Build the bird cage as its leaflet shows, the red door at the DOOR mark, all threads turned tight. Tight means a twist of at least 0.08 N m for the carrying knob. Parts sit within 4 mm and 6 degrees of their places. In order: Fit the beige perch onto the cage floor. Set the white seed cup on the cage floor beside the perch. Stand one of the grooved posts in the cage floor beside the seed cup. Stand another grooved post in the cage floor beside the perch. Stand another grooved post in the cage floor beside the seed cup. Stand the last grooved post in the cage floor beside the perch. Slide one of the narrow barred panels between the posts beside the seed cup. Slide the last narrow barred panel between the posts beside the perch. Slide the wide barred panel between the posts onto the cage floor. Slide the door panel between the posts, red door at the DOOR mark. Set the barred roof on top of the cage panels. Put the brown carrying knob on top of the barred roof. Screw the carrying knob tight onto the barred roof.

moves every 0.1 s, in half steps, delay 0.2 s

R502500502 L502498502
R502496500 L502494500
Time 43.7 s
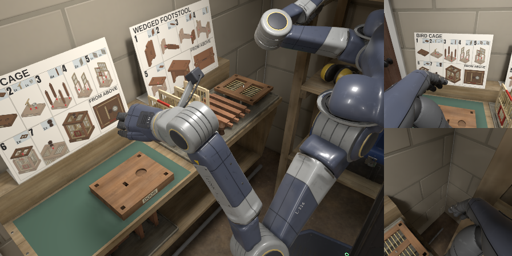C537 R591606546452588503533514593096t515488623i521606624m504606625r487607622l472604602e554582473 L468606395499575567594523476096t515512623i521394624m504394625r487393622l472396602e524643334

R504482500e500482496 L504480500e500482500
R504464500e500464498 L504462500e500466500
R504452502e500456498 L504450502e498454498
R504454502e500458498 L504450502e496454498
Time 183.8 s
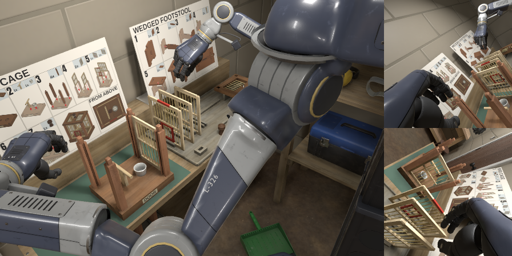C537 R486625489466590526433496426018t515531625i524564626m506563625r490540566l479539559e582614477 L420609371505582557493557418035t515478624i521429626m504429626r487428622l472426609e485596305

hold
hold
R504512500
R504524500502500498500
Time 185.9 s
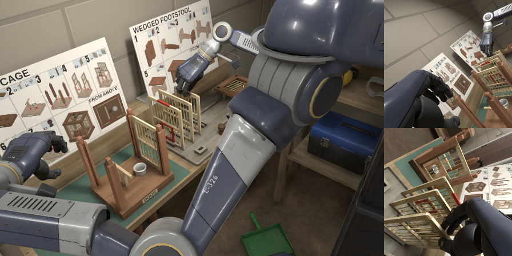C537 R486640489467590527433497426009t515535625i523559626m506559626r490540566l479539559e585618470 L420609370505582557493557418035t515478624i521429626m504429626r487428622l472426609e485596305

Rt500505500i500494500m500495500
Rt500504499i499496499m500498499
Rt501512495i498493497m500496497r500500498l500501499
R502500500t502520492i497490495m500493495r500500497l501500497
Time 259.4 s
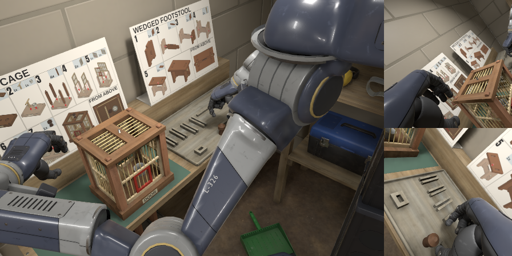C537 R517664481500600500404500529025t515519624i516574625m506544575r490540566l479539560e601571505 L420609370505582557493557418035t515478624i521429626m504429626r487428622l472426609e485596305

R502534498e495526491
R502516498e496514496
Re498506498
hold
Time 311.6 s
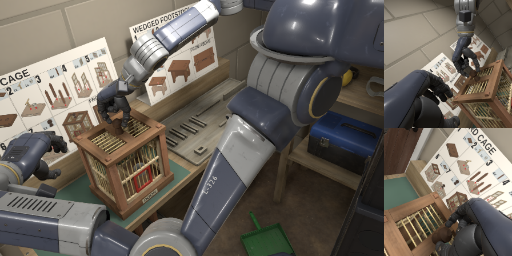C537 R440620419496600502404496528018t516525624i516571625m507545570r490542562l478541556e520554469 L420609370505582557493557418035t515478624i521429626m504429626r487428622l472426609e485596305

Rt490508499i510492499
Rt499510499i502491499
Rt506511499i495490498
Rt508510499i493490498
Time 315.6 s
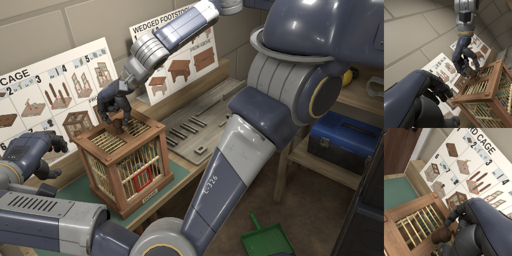C537 R440620419496600502404496528018t511525624i521570625m507545570r490542562l478541556e521554469 L420609371505582557493557418035t515478624i521429626m504429626r487428622l472426609e485596305

Rt500510500i500491499
Rt507511499i495490498
Rt508510499i494490498
Rt508505499i495494498
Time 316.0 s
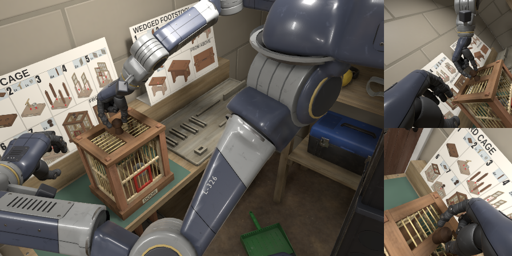C537 R440620419496600502404496528003t500535624i531560625m507545570r490542562l478541556e520554469 L420609370505582557493557418035t515478624i521429626m504429626r487428622l472426609e485596305

Rt508505499i495494498
Rt509505499i495495497
Rt511505499i495495498
Rt511505499i494495498
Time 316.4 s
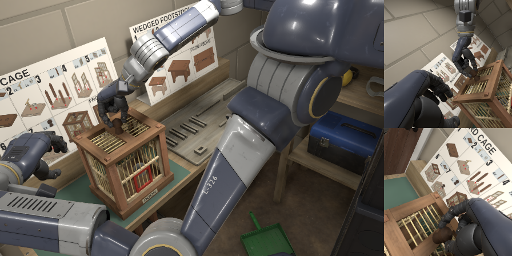C537 R440620419496600502404496528003t502534624i528560625m507545570r490542562l478541556e520554469 L420609370505582557493557418035t515478624i521429626m504429626r487428622l472426609e485596305

Rt512506498i494495497
Rt509507498i494494498
Rt507507498i496495498
Ri497495498
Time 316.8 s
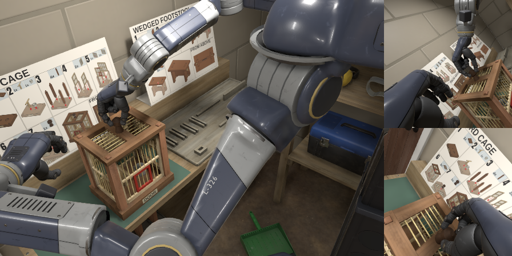C537 R440620419496600502404496527006t511533624i522562624m507545570r490542562l478541556e520554469 L420609370505582557493557418035t515478624i521429626m504429626r487428622l472426609e485596305

Rt497493500i499506500
Rt496490500i500509501
Rt495491500i502508501
Rt493496500i506503500
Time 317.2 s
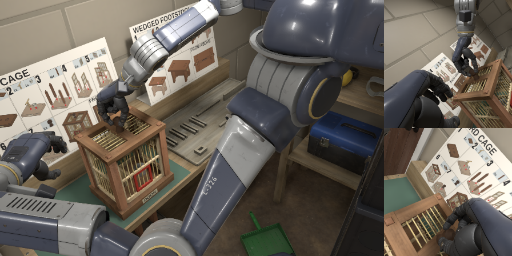C537 R440620419496600502404496527007t515532624i519564624m507545570r490542562l478541556e520554469 L419609370505582557493557418035t515478624i521429626m504429626r487428622l472426609e485596305

Rt489502500i510497500
Rt487506500i511494500
Rt492508500i508493500
Rt499509500i502493499
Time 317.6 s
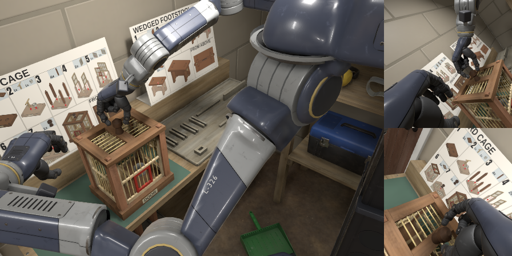C537 R440620419496600502404496528015t504526624i527568625m507545570r490542562l478541556e520554469 L420609370505582557493557418035t515478624i521429626m504429626r487428622l472426609e485596305

Rt506510500i496491499
Rt508510499i493490498
Rt509506500i495493499
hold
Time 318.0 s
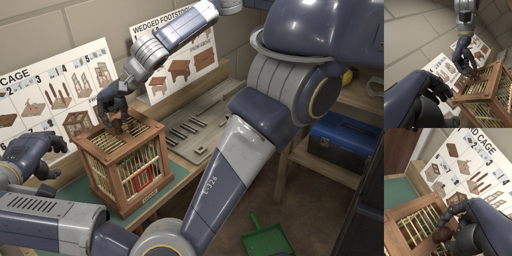C537 R440620419496600502404496528002t501535624i530560625m507545570r490542562l478541556e520554469 L420609370505582557493557418035t515478624i521429626m504429626r487428622l472426609e485596305

Ri497494498
hold
hold
Rt508506499i496494498
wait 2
Ri497494498
Rt505507499
Rt501502500i500499499
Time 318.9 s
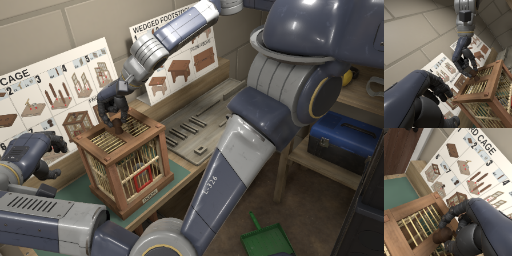C537 R440620419496600502404496527004t502534624i528560625m507545570r490542562l478541556e520554469 L420609370505582557493557418035t515478624i521429626m504429626r487428622l472426609e485596305

Rt498497500i503504500
Rt499496500i503505500
Rt503494500i499507500
Rt508493500i492507500
Rt513494500i487506500
Rt501500500i499500500
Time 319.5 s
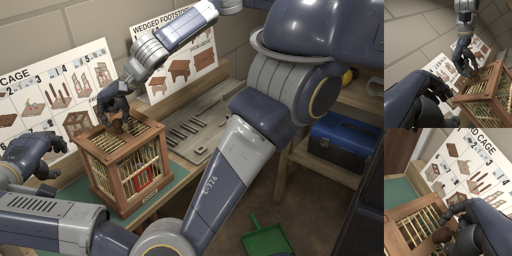C537 R440620419496600502404496528011t502529624i529567625m507545570r490542562l478541556e520554469 L420609370505582557493557418035t515478624i521429626m504429626r487428622l472426609e485596305

Rt499500500i500499500m500500501
Rt504498500i496500500m500499504r500500502l500500502
Rm500499504l501498504
R504500502t507496500i495502500
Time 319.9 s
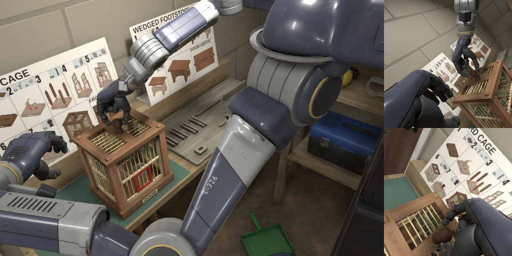C537 R440620419496600502404496528016t507526624i523569625m507545570r490542562l478541556e520554469 L420609370505582557493557418035t515478624i521429626m504429626r487428622l472426609e485596305

R500500504t502498500i497501500r500499501e496492496
R497500506r500499501e498494496
R499498506e498500498
Rr500499501e498504498
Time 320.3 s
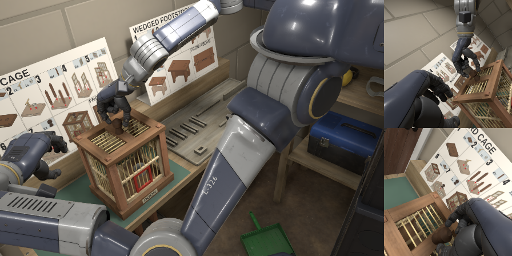C537 R440620420496600502404496528020t515523624i516571625m507544574r490541565l479539559e520553468 L420609370505582557493557418035t515478624i521429626m504429626r487428622l472426609e485597305

hold
hold
Rt500505500i500496500
hold
Ri500496500
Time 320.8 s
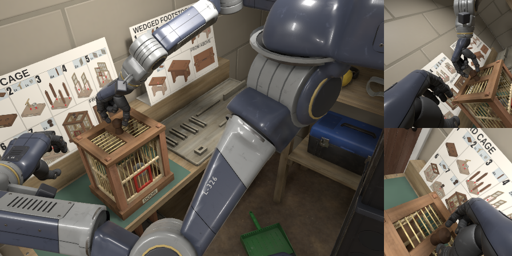C537 R439620420496600502404496528020t515523624i515571625m507544574r490540566l479539559e520553469 L420609370505582557493557418035t515478624i521429626m504429626r487428622l472426609e485597305

Rt500499500i500495500
hold
Ri500495500
Rt501502500i500499500
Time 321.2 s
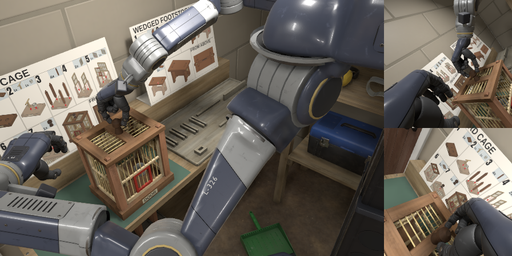C537 R440620420496600502404496528015t515525624i515566625m507544574r490540566l479539559e520553469 L420609370505582557493557418035t515478624i521429626m504429626r487428622l472426609e485597305

Rt501510498i501493498m500500499r500500499l500500499
Rt501514497i501489497m500500497r500500497l501500497
Rt501511498i501492498
Rt501511498i502490498m500500497r500500497
Ri502490497m500500497r500500497l501500498
Ri502489497m500500497l500500498
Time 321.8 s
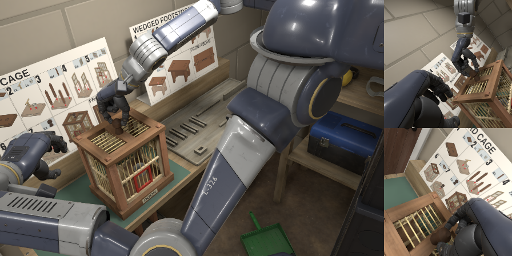C537 R439620420496600502404496528013t515526624i515564625m507544571r490540563l479539557e520553469 L420609370505582557493557418035t515478624i521429626m504429626r487428622l472426609e485597305

Rt501512497m500500497r500500497l500500498
Rm500500497l500500498
Rt501513497i501488496m500500497r500501497l500501498
R504498500500504500500m500500497l500501498
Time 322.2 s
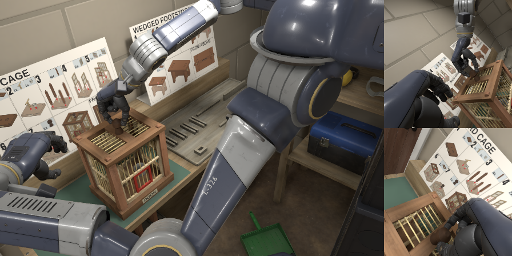C537 R439620420496600502404496528013t515526624i516564626m507544567r490540560l479539555e520553469 L420609370505582557493557418035t515478624i521429626m504429626r487428622l472426609e485597305

R504498500500510500500t501514497i501487496m500500497r500501498l500501498
R502498500500516500500i502487496m500501498r500501498
R502498500500522500500t502515496l500501499
R504498498502528500500t503515496i502486496r500501499l500501499
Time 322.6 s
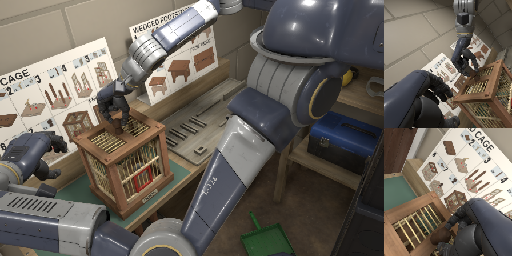C537 R439620420496600502406496533013t514526624i515564625m507544564r490541557l478540552e520553468 L420609370505582557493557418035t515478624i521429626m504429626r487428622l472426609e485597305

R504498500502532500500t504517495i502484495r499502499
R504498500500528500500t506519495i503482494
R504498500500524500500t507522494i503481493
R504498500500518500500i503481493e491496477
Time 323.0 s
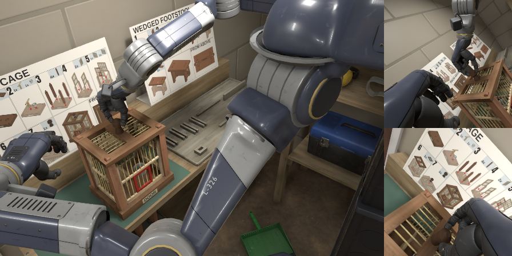C537 R439620420497600504414496551013t511526624i515563625m507545563r490543556l478542551e517554462 L420609370505582557493557418035t515478624i521429626m504429626r487428622l472426609e485597305

R504498500500512500500t509522493
Rt510522493
hold
hold
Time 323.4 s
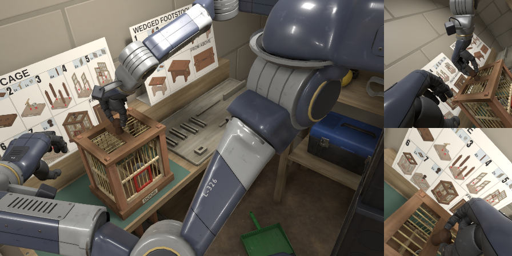C537 R439620420498600504421496561012t510527624i515563625m507545563r490543556l478542551e516554458 L420609370505582557493557418035t515478624i521429626m504429626r487428622l472426609e485597305

hold
R504498500500502502500
Rt511522493
hold
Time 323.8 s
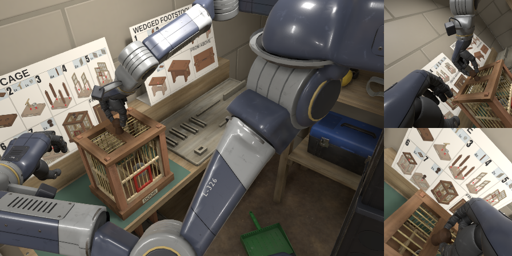C537 R439620420498600504421496561012t511527624i515563625m507545563r490543556l478542551e516554458 L420609370505582557493557418035t515478624i521429626m504429626r487428622l472426609e485597305

hold
Rt507516496i502487496
Rt502505499i501496499
Rt499499500i500501500
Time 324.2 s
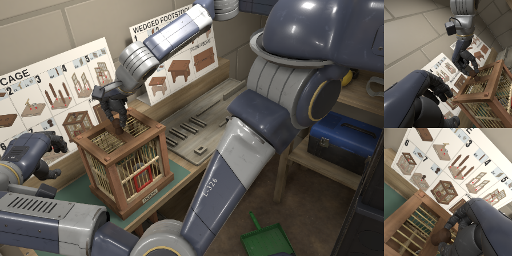C537 R440620420497600504421495561013t512526624i516563625m507545563r490543556l478542551e516554458 L420609370505582557493557418035t515478624i521429626m504429626r487428622l472426609e485597305

Rt500498500i500502500
Rt500497500i500503500
Rt501496500i500505500
Rt502494500i499507500m500499505r500499502l500499501
Rt503497500m500500506r500498506l501498505
